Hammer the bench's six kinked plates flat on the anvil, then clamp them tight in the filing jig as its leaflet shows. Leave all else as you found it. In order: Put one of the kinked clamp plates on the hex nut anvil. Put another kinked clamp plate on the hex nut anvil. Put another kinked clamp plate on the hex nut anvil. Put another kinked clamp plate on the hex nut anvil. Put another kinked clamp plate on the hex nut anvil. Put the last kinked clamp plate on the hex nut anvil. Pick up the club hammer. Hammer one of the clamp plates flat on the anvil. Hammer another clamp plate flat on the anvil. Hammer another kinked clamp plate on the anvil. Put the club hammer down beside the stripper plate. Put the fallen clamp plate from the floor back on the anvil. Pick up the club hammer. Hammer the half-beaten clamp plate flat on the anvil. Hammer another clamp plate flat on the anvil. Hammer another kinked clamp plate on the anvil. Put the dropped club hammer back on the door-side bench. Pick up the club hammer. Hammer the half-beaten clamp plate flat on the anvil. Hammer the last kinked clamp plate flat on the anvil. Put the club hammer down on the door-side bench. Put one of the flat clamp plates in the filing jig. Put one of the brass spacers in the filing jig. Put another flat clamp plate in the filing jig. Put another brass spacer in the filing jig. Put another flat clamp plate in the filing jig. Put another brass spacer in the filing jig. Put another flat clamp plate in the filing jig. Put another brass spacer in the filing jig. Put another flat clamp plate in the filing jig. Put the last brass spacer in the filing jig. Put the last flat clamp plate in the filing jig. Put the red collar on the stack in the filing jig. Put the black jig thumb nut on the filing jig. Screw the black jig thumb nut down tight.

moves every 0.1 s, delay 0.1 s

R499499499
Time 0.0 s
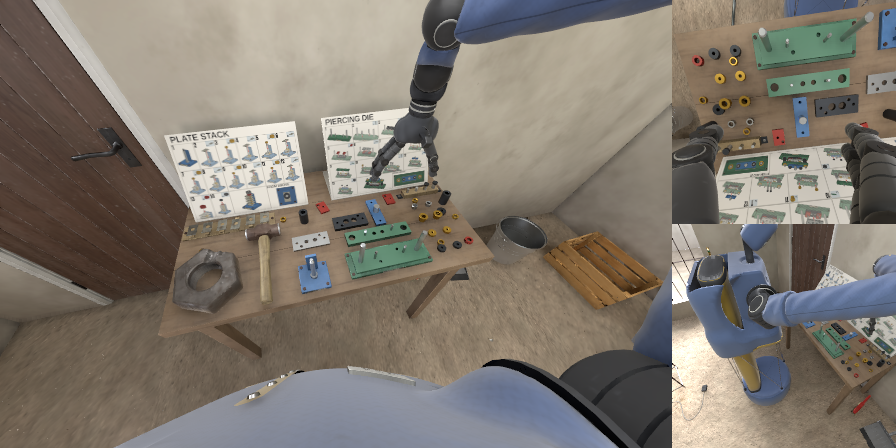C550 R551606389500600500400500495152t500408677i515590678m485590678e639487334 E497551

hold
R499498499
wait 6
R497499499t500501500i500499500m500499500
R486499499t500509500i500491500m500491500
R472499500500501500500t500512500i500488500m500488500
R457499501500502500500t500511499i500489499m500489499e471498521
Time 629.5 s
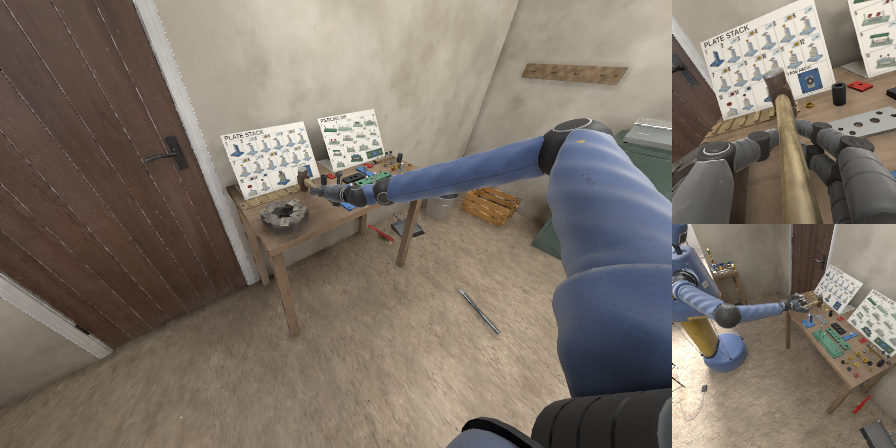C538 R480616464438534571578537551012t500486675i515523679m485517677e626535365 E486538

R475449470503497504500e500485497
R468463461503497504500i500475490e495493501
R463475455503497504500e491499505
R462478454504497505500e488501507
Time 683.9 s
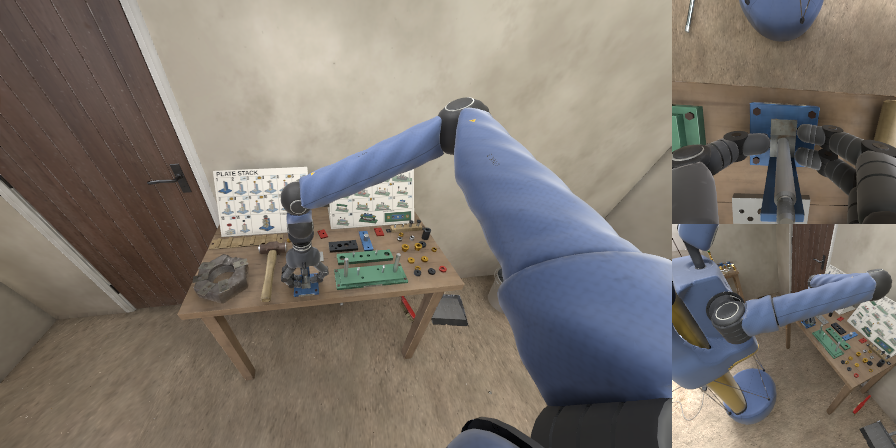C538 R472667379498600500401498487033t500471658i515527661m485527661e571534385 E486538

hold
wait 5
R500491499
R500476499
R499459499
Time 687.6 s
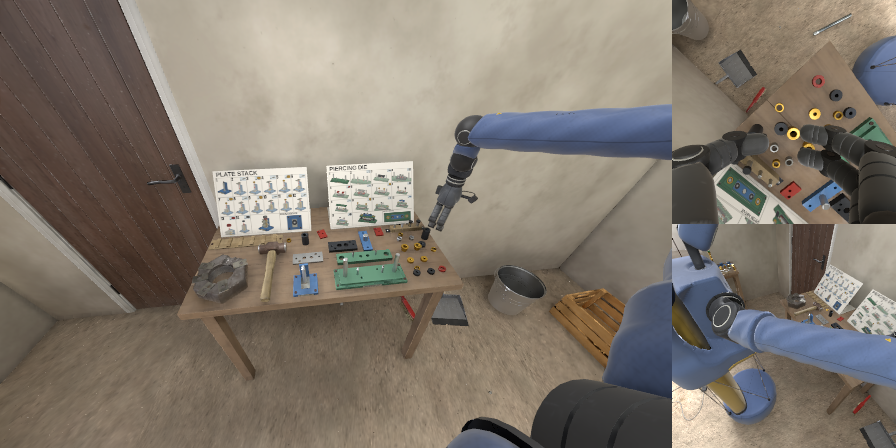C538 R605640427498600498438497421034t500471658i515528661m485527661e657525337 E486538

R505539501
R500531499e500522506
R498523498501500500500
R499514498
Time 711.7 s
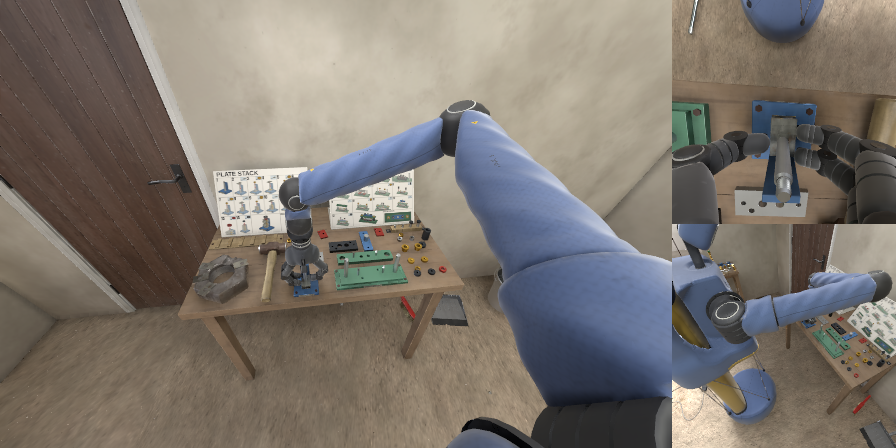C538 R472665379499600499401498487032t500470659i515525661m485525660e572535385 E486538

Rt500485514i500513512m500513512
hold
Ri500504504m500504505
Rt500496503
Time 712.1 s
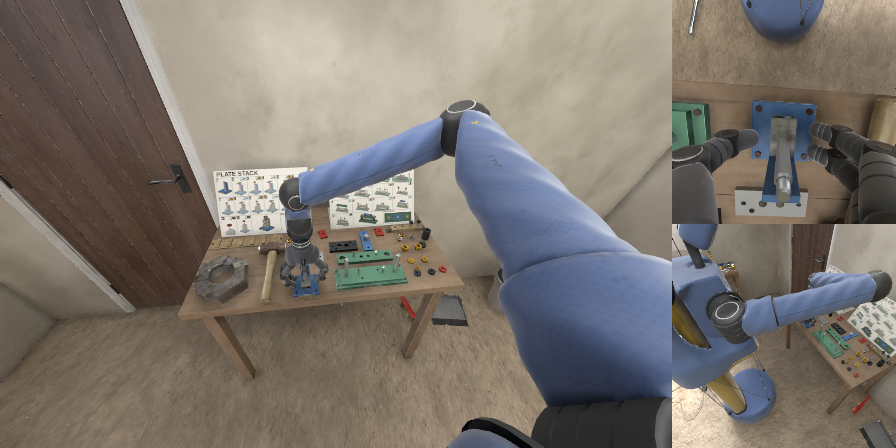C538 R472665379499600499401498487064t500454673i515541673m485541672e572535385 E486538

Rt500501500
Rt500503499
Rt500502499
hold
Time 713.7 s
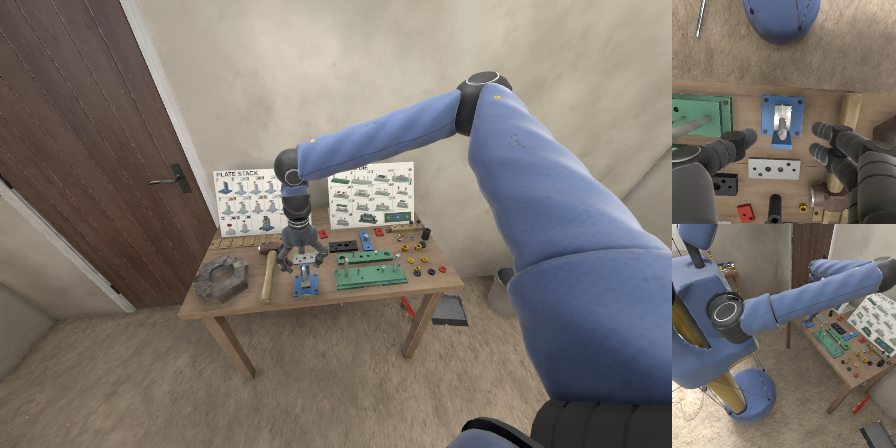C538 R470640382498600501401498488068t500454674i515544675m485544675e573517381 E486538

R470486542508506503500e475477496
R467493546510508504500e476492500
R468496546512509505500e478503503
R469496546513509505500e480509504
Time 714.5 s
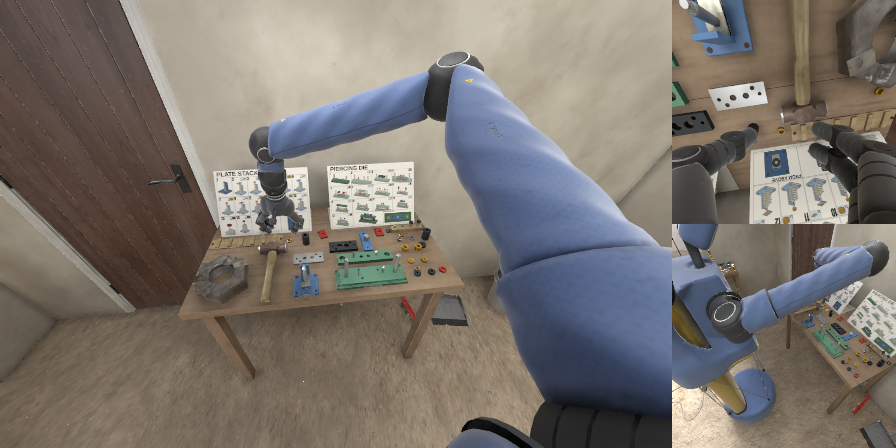C538 R445633419490595530401487508068t500454674i515544675m485544675e553516382 E486538

R468502544511506504500
R478517531508504503500
R488533517
R496540506e492529506
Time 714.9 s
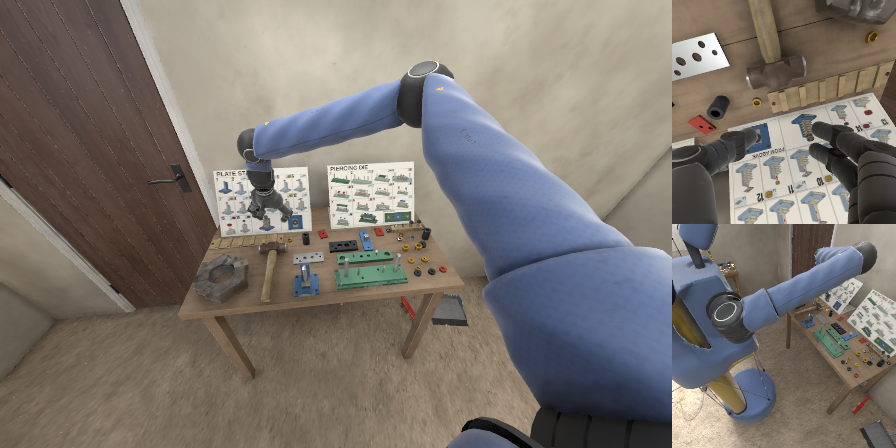C538 R435639436489590541403482514068t500454674i515544675m485544675e544522383 E486538

R498537501e494525505
R499528498e495521504
R500519498e498517503
R500510498e500509501
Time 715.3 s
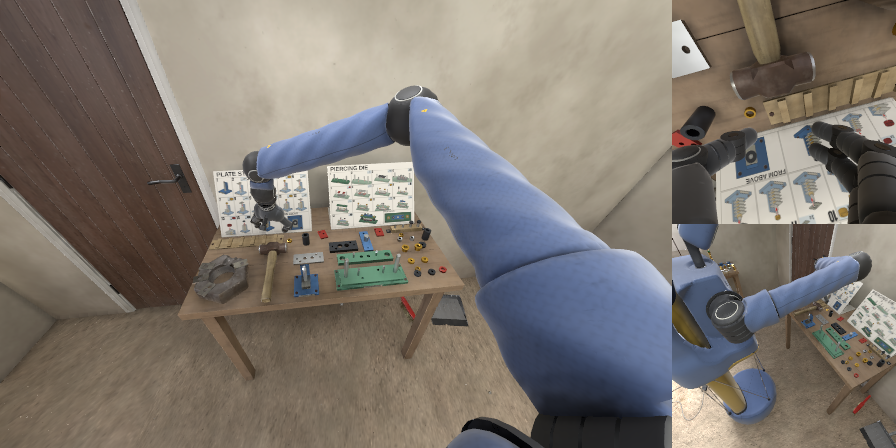C538 R434651436489590542403481514068t500454674i515544675m485544675e541530384 E486538

Re500506501
hold
hold
hold
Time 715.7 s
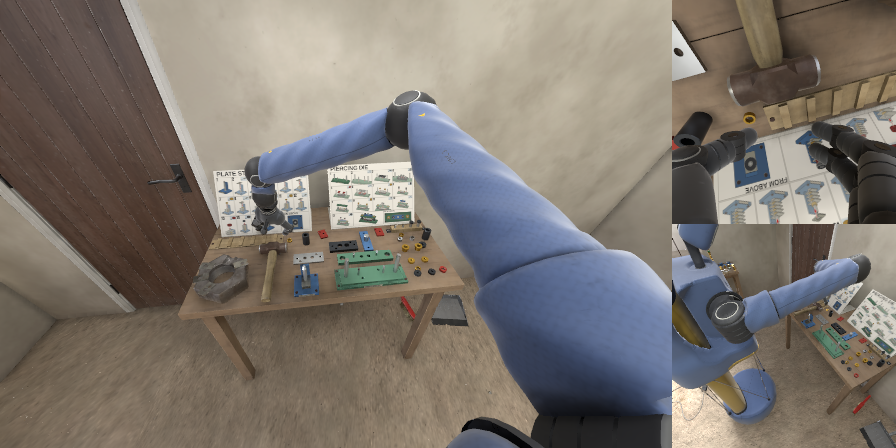C538 R434653436488590542403481514068t500454674i515544675m485544675e542531384 E486538

R501507505
R503515511
R503521512
R502521508
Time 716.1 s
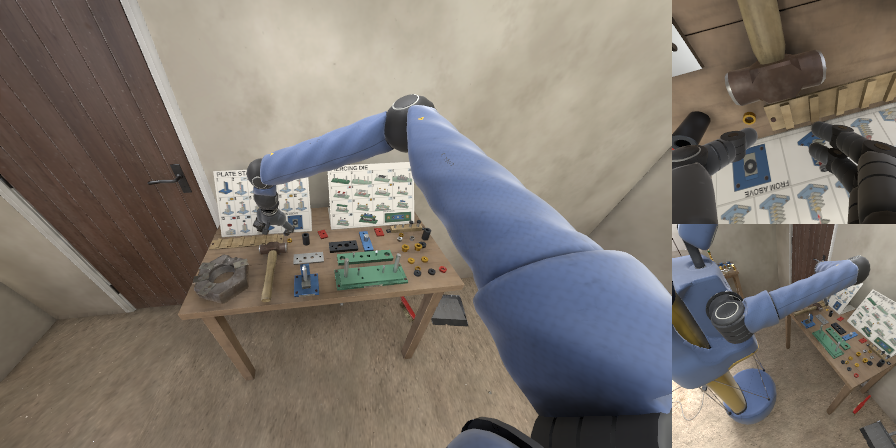C538 R435658439488590542403481514068t500454674i515544675m485544675e542535385 E486538

R501518503500500500500e496512501
R500513500e496511501
R499505499e496508501
Re498506501
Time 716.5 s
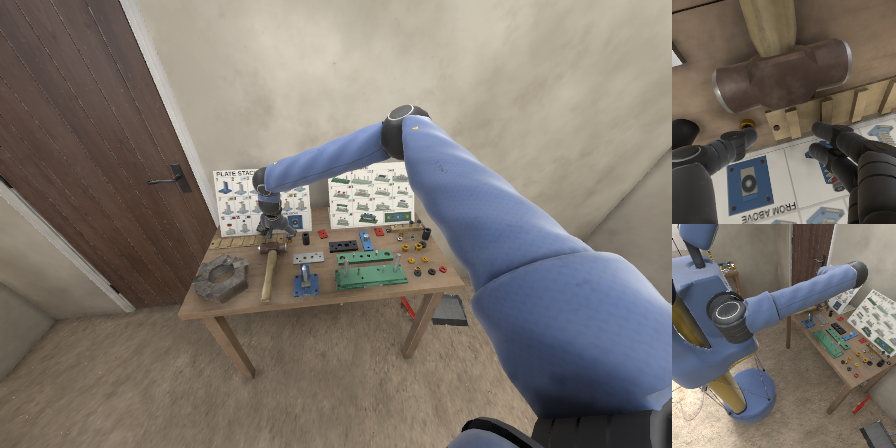C538 R436665441488590542403481514068t500454674i515544675m485544675e541539385 E486538

hold
R500499499
hold
R499500499
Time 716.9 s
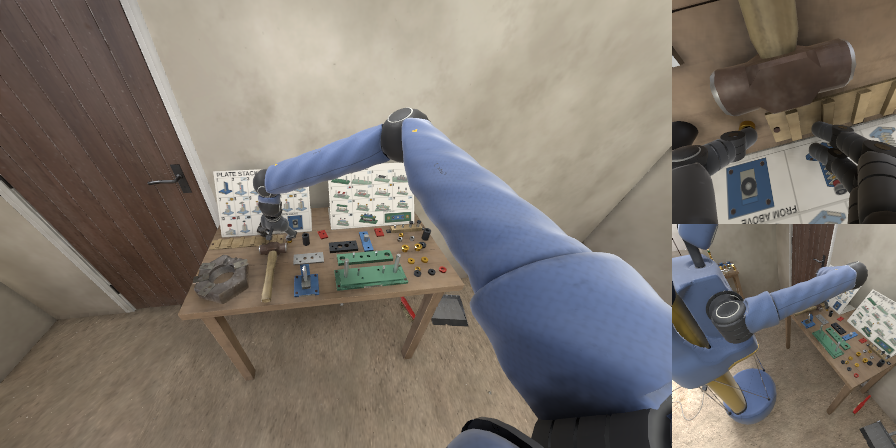C538 R436665441488590542403481514068t500454674i515544675m485544675e541539385 E486538

hold
hold
R500500499
R501500499
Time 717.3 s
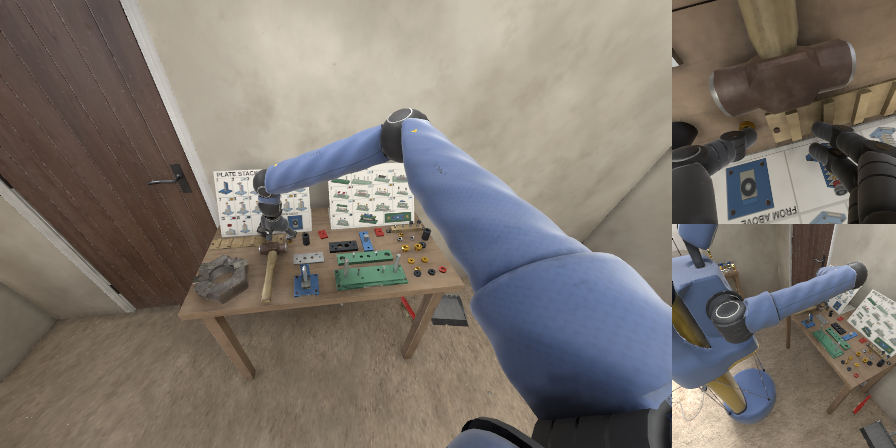C538 R435666441488590542403481514068t500454674i515544675m485544675e540539385 E486538

R502500499
R503500499
R504500498
R504500498
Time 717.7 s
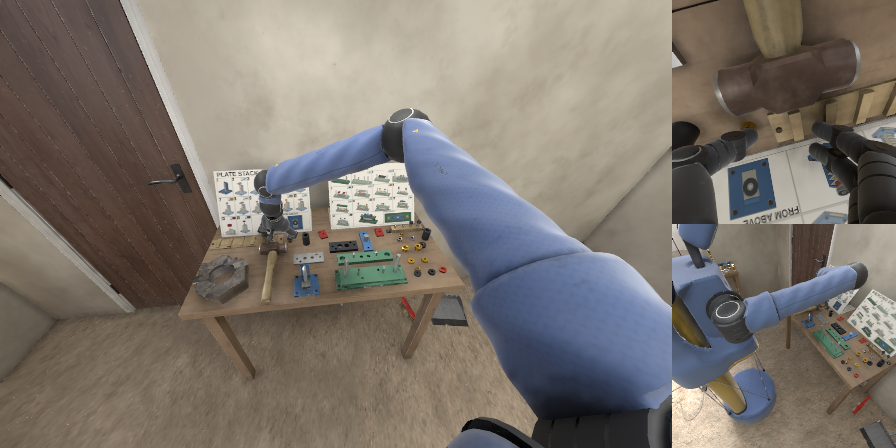C538 R437666441489590542403481514066t500455673i515544675m485544675e542539386 E486538

R504500498t500498500
R504500498
R504500497t500497500
R504500497
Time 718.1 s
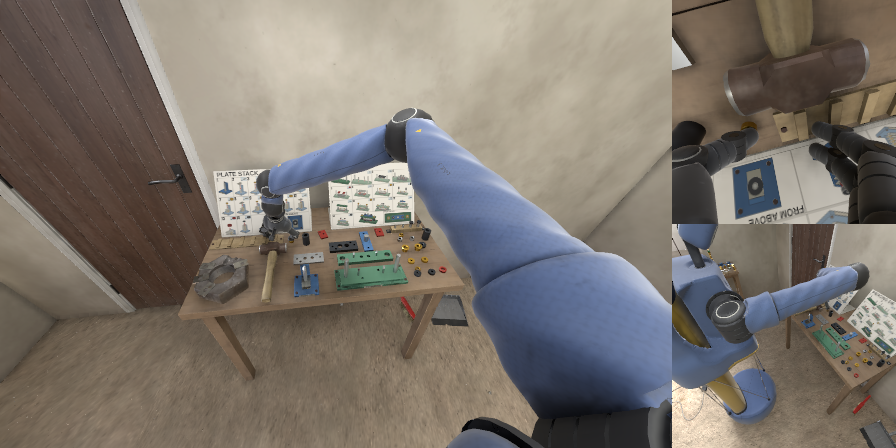C538 R439666441489590542403481514066t500456673i515544675m485544675e543539386 E486538

R504500497t500496501
R504500497
R504500497t500496501
R503500498t500496501
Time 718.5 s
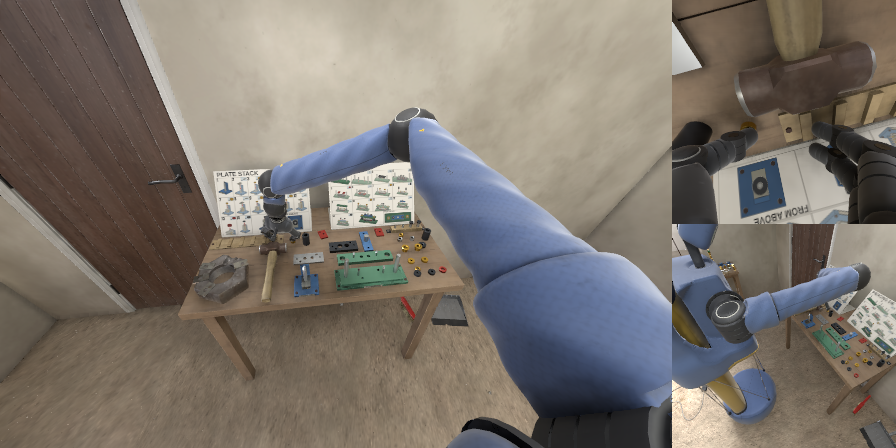C538 R440666440489590542403481514067t500455673i515544675m485544675e545539386 E486538

hold
Rt500496501
hold
hold
R500489499499502501500t500502496i500496494m500496494
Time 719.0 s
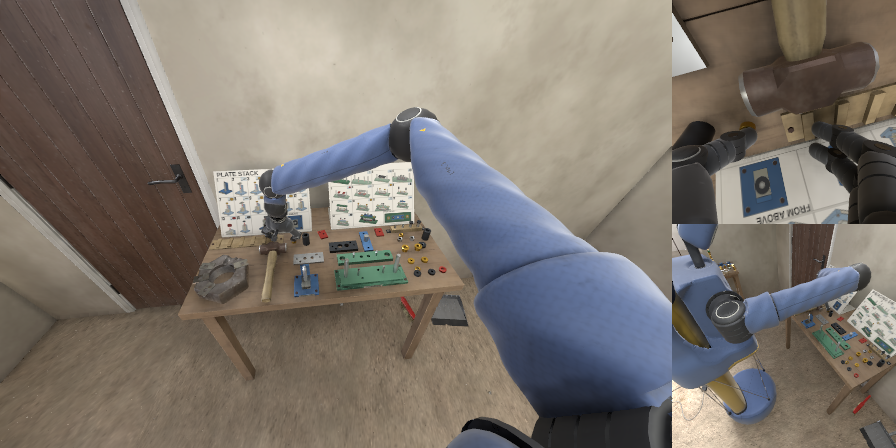C538 R441666440489590542403481514068t500454674i515544675m485544675e545539386 E486538

R500479499497505501500t500508491i500488485m500488485
R499472500493514502500t500513485i500488486m500489486
R499473499489522503500t500511489i500490492m500490491e486497499
R501480499486527503500i500491497m500491497e484502499
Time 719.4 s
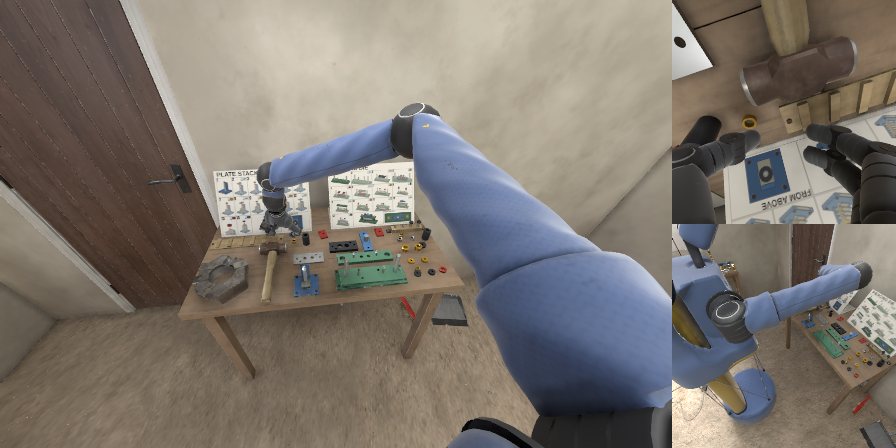C538 R441658440492593537406480528046t500464662i515532661m485532661e544536385 E486538

R504487500486528503500t500503498i500494499m500494499e485508500
R509497499485529503500t500503500i500495500m500495500e490511500
R515503499485528503500t500506500i500497500m500497500e491505500
R518508499487526502500t500503500i500501500m500501500e497506500
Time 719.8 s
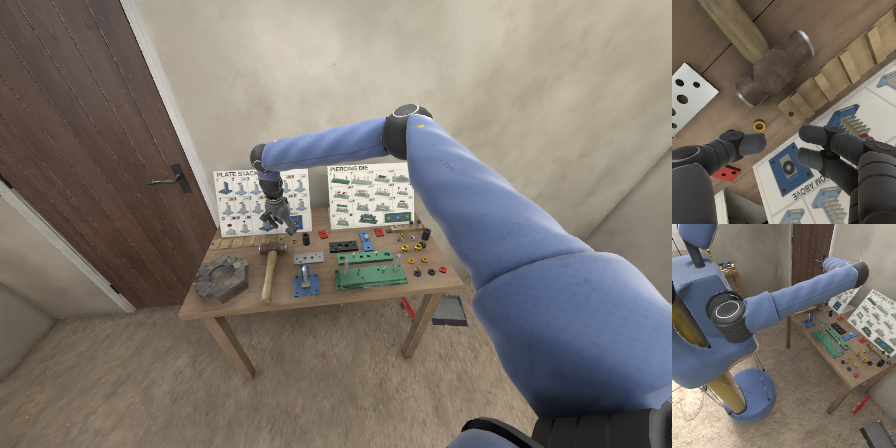C538 R444654440499598519427486567033t500469659i515525660m485525660e541537385 E486538

R519508499489523502500t500504499i500500499m500499499e500506501
R516509498491518502500t500502500i500499500m500499500e501505501
R511505499493513501500t500500499e500503500
R504502498496507501500t500501499i500497499m500497499e498505500
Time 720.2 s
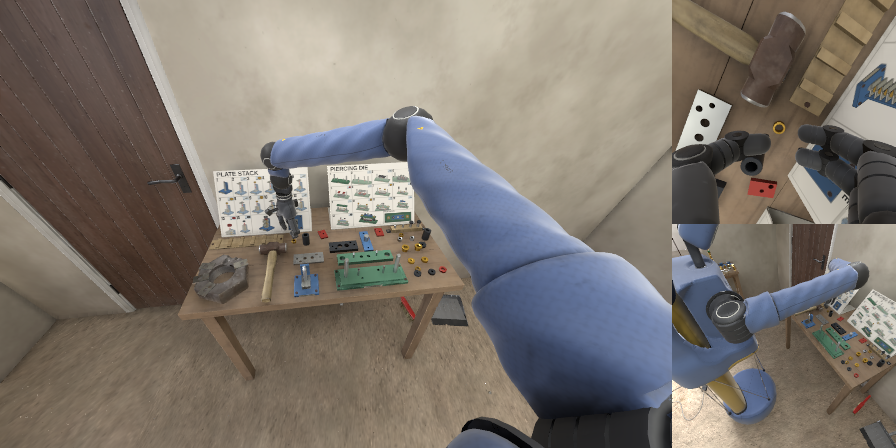C538 R451659439499600504451496587028t500474658i515524660m485524660e543538385 E486538

Rt500501500i500499500m500499500e498505500
Rt500503500i500499500m500499500
Rt500501501i500501501m500501501
hold
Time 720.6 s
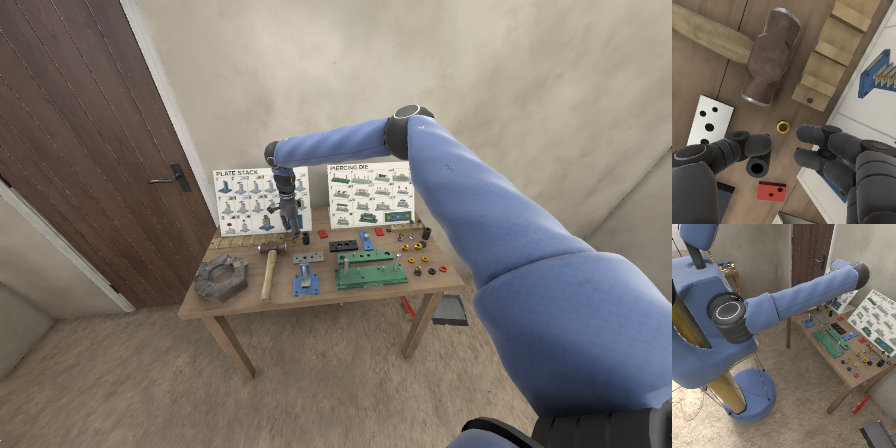C538 R452658439498600502454498589025t500475658i515523660m485523660e543538385 E486538

R500499499
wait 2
R500509498500500499500
R501520498
R500527498
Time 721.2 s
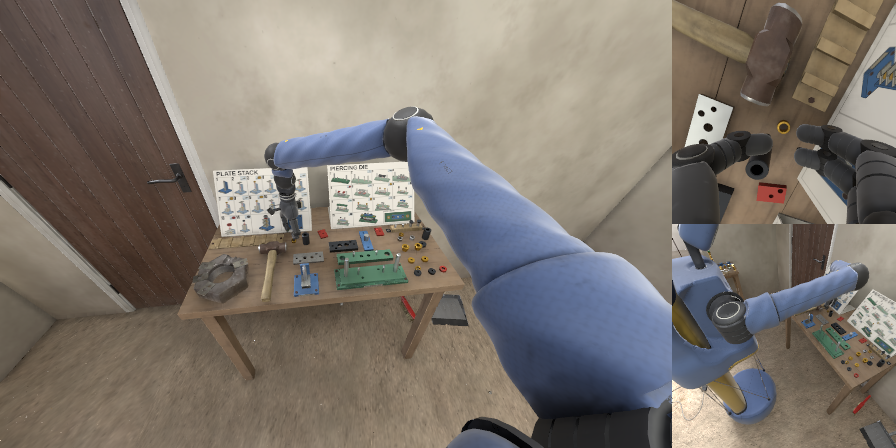C538 R453664439499600502454498589025t500475659i515524660m485523660e542540386 E486538

R500526499
R500521498500500500500
R500515498
R499507499
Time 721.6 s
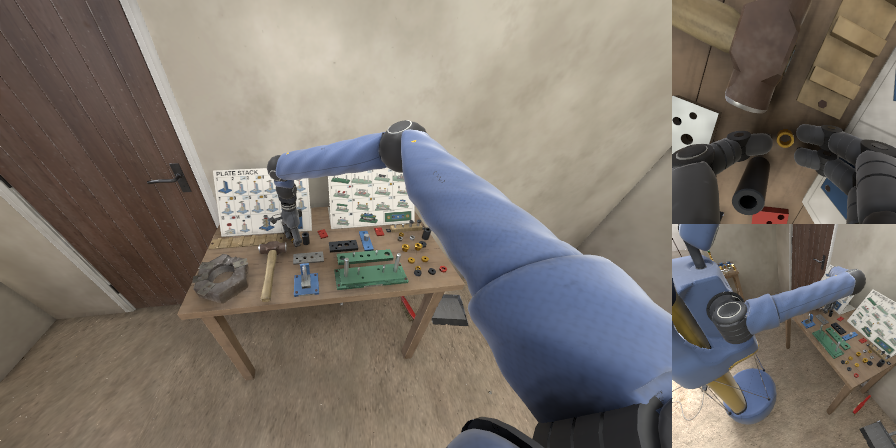C538 R453672438499600501454499589025t500475659i515524660m485523660e541547386 E486538

R499501499
hold
hold
Rt500504500i500496500m500496500
Rt500505500i500495500m500495500
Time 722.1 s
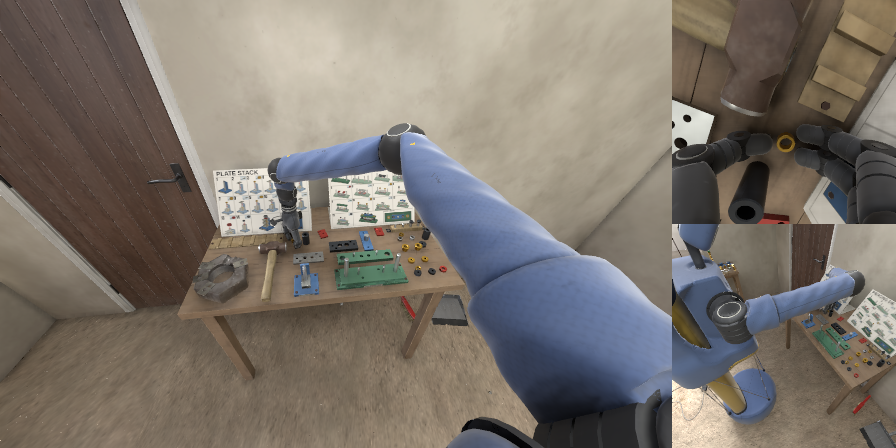C538 R452673439499600501454498589025t500475659i515524660m485523660e541547386 E486538

Ri500495500m500495500
Rt500503500i500495500m500495500
Rt500503500i500495500m500495500
Rt500503500i500495500m500495500
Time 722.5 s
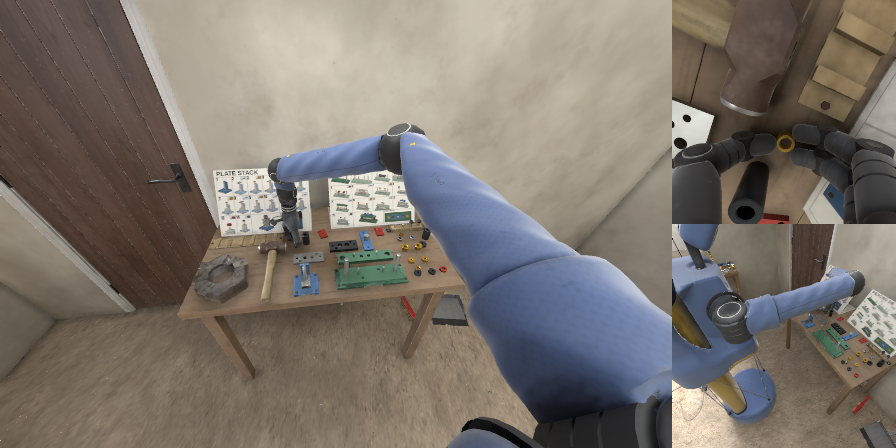C538 R452673439499600501454498589013t500481659i515517660m485517660e541547386 E486538

Rt500499500i500495500m500499500
Rt500499500i500499500
Rt500502498i500499499m500498498
Rt500504498m500497498
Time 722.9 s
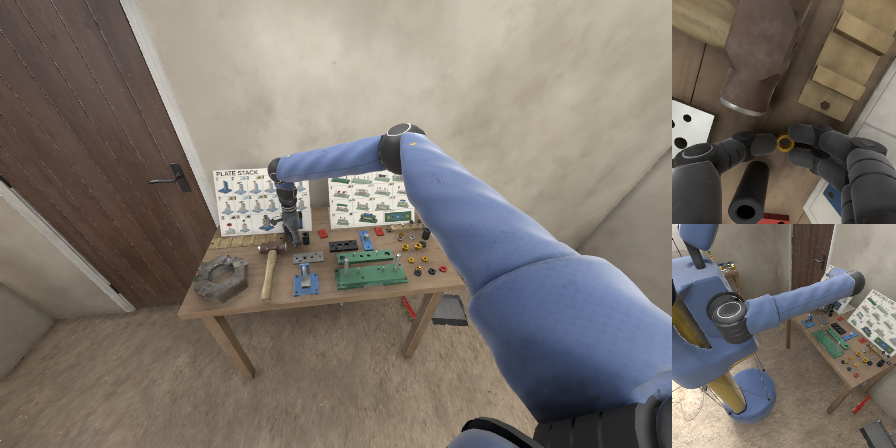C538 R452673439499600501454498589012t500480659i515514660m485516661e541547386 E486538

hold
Ri500499499
Rm500497499
Rt500503499i500498499m500496499
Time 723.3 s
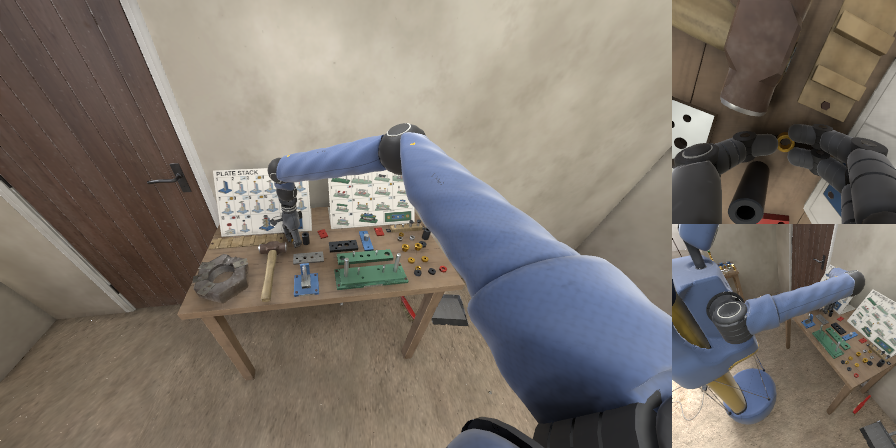C538 R452673439499600501454498589011t500482658i515514660m485516660e541547386 E486538

hold
hold
hold
hold
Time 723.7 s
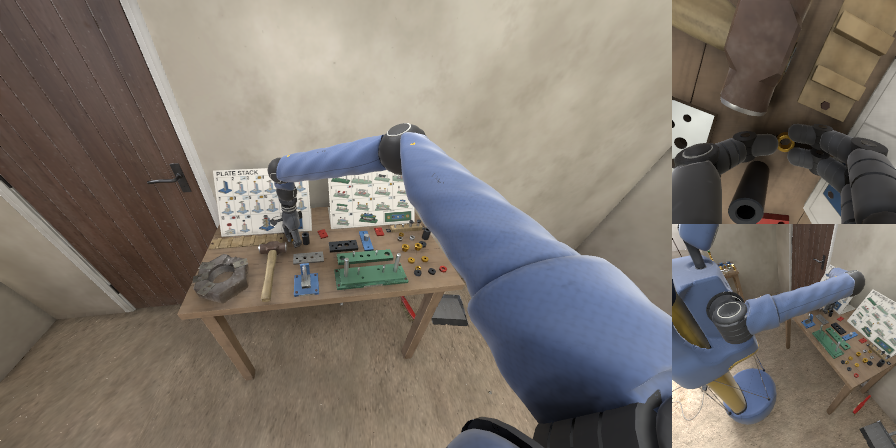C538 R452673439499600501454498589010t500482658i515514660m485515661e541547386 E486538

R500484499
R500468499e499481499
R499452499i500498499
R499446498
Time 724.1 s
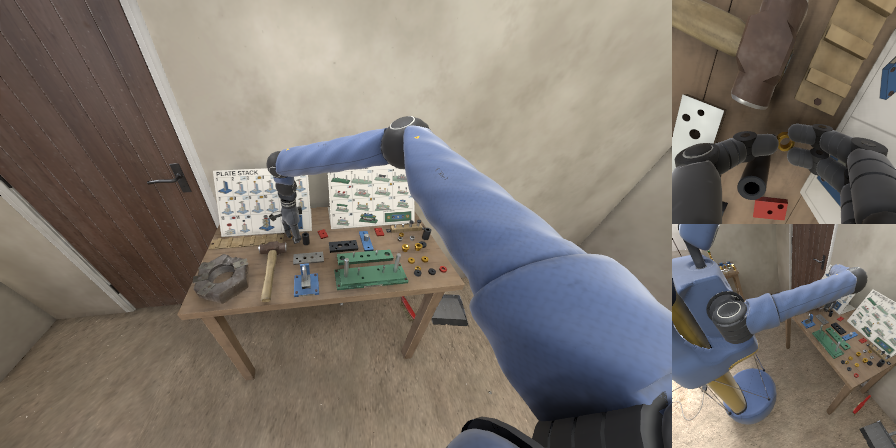C538 R453663439499600502454498589010t500482658i515514660m485515661e543541385 E486538

R499442498m500496498e498462495
R500443497t500504499i500497499e496454492
R501452490499496499500t500504498m500495497e500464493
R505465481499490499500e509476495
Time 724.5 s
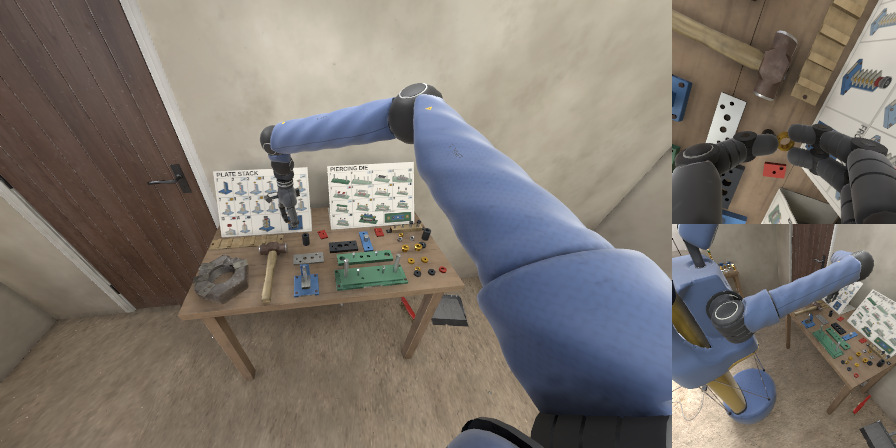C538 R453640437499600502452498588010t500482658i515514660m485515661e545523383 E486538

R511483466500479500500e521481497
R516495454500468500500e529484497
R518500448499460500500e528484496
R517501449499456499500
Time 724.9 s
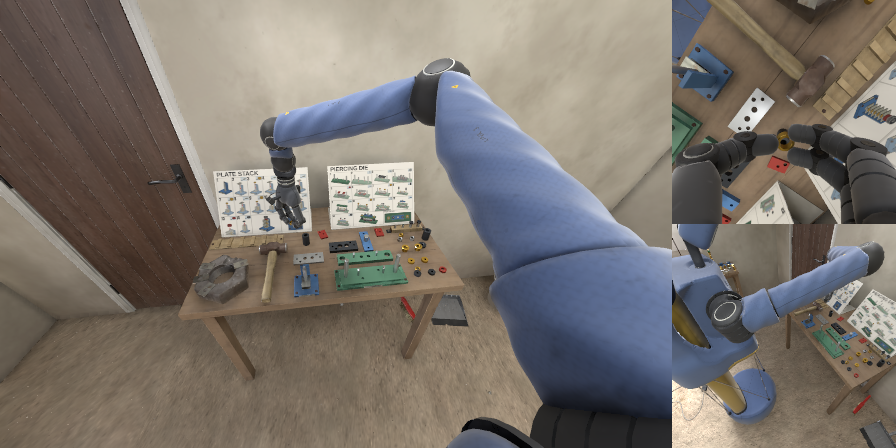C538 R459636421498600502421498561010t500482658i515514660m485515661e556515381 E486538

R516501451499455499500
R515501452499455500500e523497498
R516502452499456500500e522495497
R516502451499457500500
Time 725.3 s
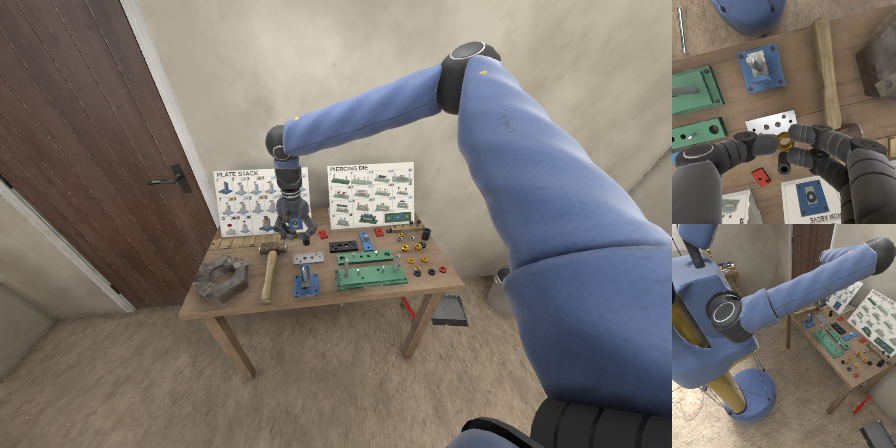C538 R466637398498600501400498493010t500482658i515514660m485515661e565510379 E486538

R515501451499461500500
R514501454499467499500
R511505465499477499500e507496498
R507509475499486500500
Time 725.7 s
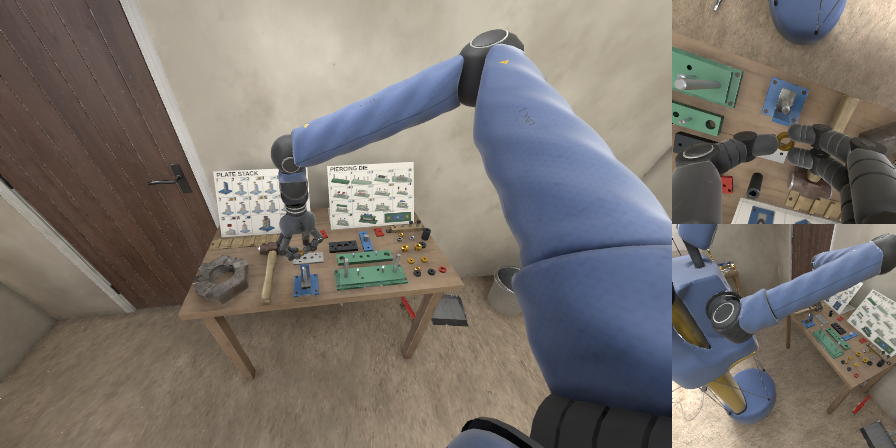C538 R471638383499600500411499455010t500482658i515514660m485515661e570506378 E486538

R503513486499493500500
R501514493
R500509498
hold
